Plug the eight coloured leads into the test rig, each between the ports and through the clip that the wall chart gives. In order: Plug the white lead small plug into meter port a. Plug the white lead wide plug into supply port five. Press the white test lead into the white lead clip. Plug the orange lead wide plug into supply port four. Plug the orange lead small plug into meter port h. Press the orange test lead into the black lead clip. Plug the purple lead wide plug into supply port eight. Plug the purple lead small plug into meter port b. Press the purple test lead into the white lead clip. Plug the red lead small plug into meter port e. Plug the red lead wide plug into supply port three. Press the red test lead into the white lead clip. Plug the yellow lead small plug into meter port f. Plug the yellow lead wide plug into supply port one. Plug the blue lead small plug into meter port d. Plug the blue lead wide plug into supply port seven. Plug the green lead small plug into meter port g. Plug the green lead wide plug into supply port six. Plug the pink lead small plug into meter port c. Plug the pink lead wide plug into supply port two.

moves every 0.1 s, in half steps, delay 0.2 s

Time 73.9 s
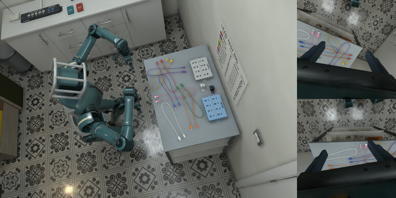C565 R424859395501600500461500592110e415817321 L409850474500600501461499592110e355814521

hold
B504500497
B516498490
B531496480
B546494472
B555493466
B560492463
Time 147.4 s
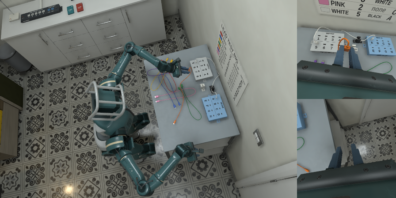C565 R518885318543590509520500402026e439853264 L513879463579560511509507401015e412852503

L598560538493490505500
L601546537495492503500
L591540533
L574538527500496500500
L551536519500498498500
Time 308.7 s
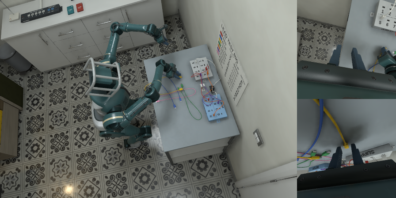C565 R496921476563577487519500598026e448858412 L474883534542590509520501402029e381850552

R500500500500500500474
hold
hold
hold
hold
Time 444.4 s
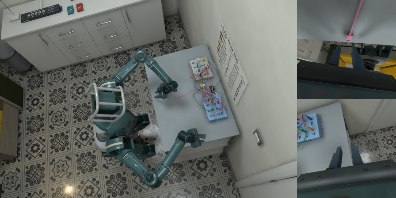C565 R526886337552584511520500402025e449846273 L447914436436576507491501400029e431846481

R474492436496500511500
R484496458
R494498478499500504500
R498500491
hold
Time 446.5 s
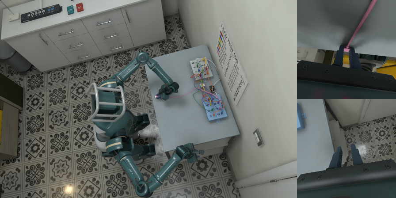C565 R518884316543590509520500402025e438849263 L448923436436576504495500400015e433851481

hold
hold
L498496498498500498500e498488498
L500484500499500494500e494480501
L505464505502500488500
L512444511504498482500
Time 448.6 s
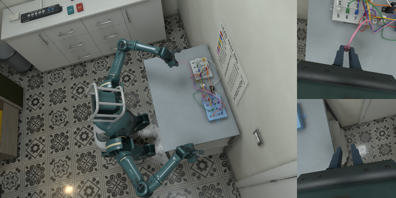C565 R518884315543590509520500402025e438849263 L494882484540591512514507401015e402836500

L628530534499496453500e547536489
L622534524500498461500e557536479
L609540516500498469500e563538472
L588548509500498480500e559536469
L564554507
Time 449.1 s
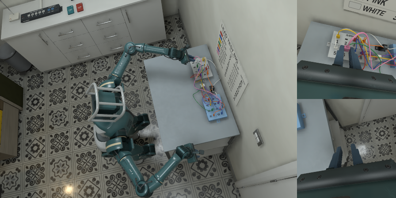C565 R518884315543590509520500402025e438849263 L526889494570570515519501402015e412845498

L542556504499500496500
L526558501
L520552500
L520542502
L518532502
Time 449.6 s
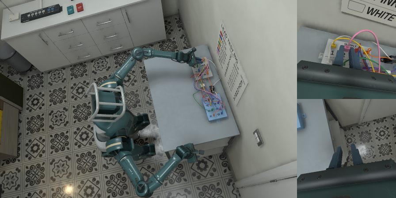C565 R518884315543590509520500402025e438849263 L539902496575564515520500402015e424854492

L516524501
L514514501
L510510502
hold
L502502500
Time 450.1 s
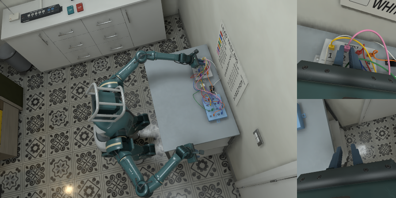C565 R518884315542590509520500402025e438849263 L544909497575564515520500402015e428859489

hold
hold
L500506500
L500512498
L502514498
L502510500
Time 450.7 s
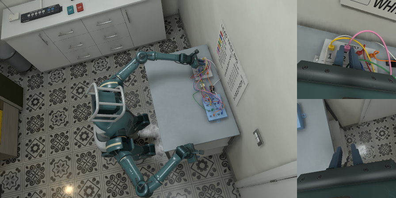C565 R518884315543590509520500402025e438849263 L544910497575564515520500402015e429860488

L502510500
L502514500
L502518500
L500524500
L500532500
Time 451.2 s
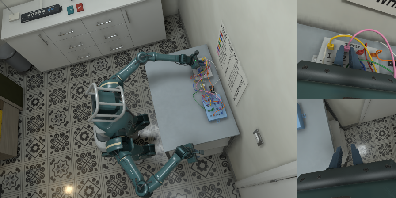C565 R518884315543590509520500402025e438849263 L544912497575564515520500402015e430861488

L500540500
hold
hold
L500522500
L500516500
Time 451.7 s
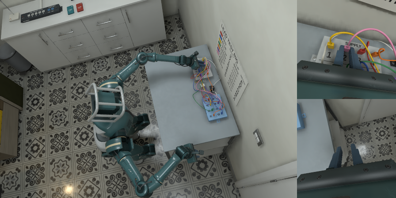C565 R517884315543590509520500402025e438849262 L544914497576563515520500402015e430863488

L500506500
L500500500
L500498498
hold
hold
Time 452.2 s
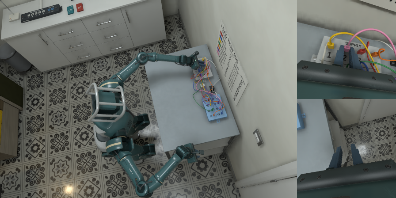C565 R518884315542590509520500402025e438849263 L544914497575564515520500402015e430862488

L500498500498500500510
L500498500498500500509
L500502502500500500500
L500502500
hold
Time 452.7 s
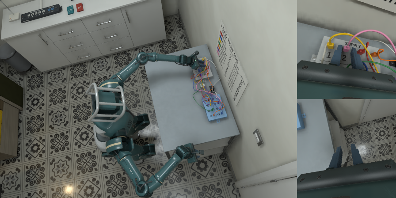C565 R518884315543590509520500402025e438849263 L544914497575564515520499402024e430862488

hold
L496498499
L490492498
L480480498
L471464494
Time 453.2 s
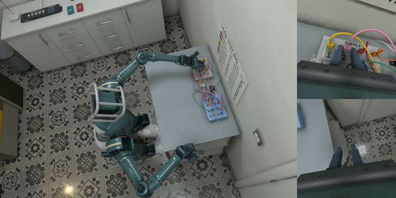C565 R518884315542590509520500402025e438849263 L544914497575564515520500402024e430862488

L458448494
L447434491499500504500e451450533
L433428491498500508505e442446533
L418430490497500514500e434450534
L402442493496500520500e426460536
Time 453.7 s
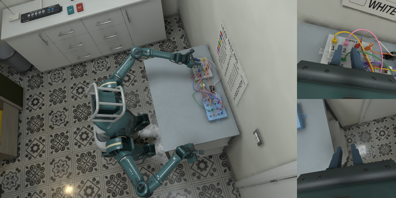C565 R518884315542590509520500402025e438849263 L534901495574565515520500402024e421853495

L387456496495502526500e424470536
L376466496494502529500
L373470495495500534500
L379474494496500532500
L393478495494500529500
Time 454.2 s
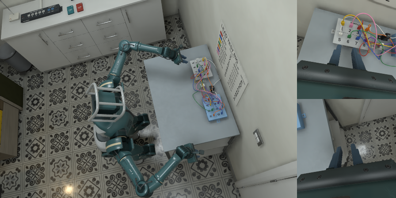C565 R518884315542590509520500402025e438849263 L506889493560579512520500402029e402844504

L417482496495500524500
L444488497496502518500
L466494497
L486498499499500506500
Le498492498
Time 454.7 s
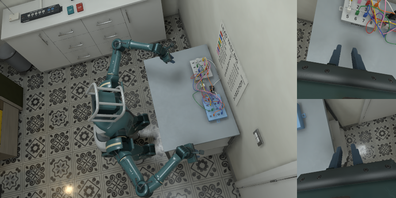C565 R518884315542590509520500402025e438849263 L484884492544590509520500402029e389844508

L500500500
hold
hold
hold
hold
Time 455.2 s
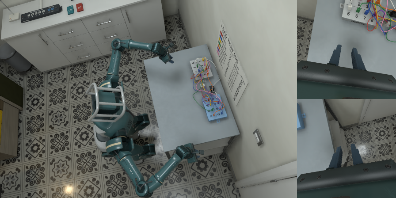C565 R518884315543590509520500402025e438849263 L483884492542590509520500402029e388844508

hold
hold
hold
hold
hold
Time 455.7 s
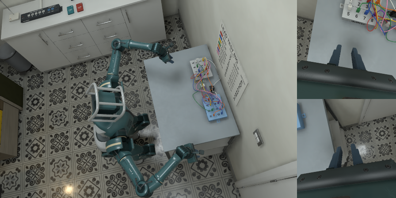C565 R518884315543590509520500402025e438849263 L483884492542590509520500402029e388844508

hold
hold
hold
hold
hold
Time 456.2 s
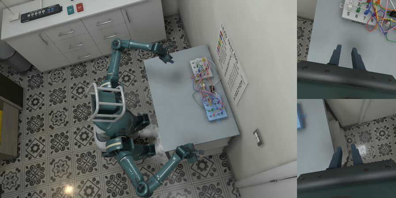C565 R518884315542590509520500402025e438849263 L483884492542590509520500402029e388844508

done
